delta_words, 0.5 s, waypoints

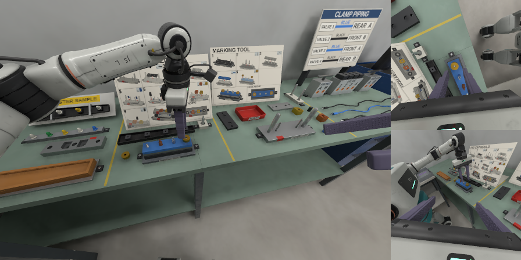R 273 173 152, -86 47 21, 41 38 83, 128. L -46 316 329, 0 100 0, -3 0 -100, 44. Base. Head 2 44. Camera 428, 0 70 72, 100 0 0

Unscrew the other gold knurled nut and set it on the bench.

R right 0 L right 12 away 2 cw 6
